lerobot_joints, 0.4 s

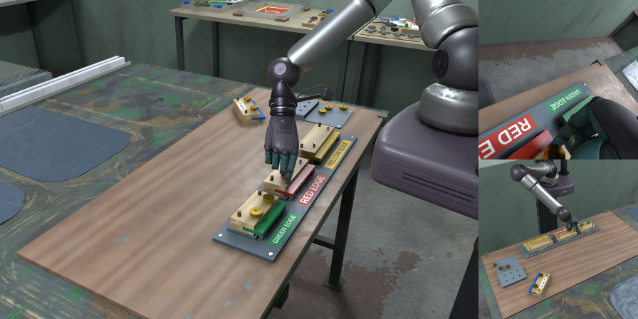R joints 46 71 53 109 -33 50 -106, 372 56 60, 0 -1 -100, -61 80 0, 9, tips 14 29 124, 15 63 126, 7 44 67, -10 40 60, -21 40 54. Torso joints 777. Base. Camera -96 808 602, 55 -67 -50, -77 -64 1
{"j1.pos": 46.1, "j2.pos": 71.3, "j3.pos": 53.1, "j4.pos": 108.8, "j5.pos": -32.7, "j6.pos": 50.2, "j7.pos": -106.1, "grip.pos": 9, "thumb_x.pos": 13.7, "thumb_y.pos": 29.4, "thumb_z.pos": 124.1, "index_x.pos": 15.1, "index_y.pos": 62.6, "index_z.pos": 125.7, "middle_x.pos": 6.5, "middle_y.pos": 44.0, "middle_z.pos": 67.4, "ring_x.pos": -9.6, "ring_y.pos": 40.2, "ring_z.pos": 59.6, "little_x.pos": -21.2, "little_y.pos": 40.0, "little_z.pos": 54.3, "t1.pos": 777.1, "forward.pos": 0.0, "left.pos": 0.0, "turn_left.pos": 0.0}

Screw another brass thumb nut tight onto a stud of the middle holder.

{"j1.pos": 53.1, "j2.pos": 62.9, "j3.pos": 44.5, "j4.pos": 126.7, "j5.pos": -21.0, "j6.pos": 4.8, "j7.pos": -76.4, "grip.pos": 0, "thumb_x.pos": 17.8, "thumb_y.pos": 48.4, "thumb_z.pos": 118.2, "index_x.pos": 18.1, "index_y.pos": 43.3, "index_z.pos": 118.9, "middle_x.pos": 6.6, "middle_y.pos": 44.0, "middle_z.pos": 64.1, "ring_x.pos": -10.1, "ring_y.pos": 41.5, "ring_z.pos": 56.8, "little_x.pos": -21.4, "little_y.pos": 41.5, "little_z.pos": 51.3, "t1.pos": 777.0, "forward.pos": 0.1, "left.pos": 0.2, "turn_left.pos": 0.0}
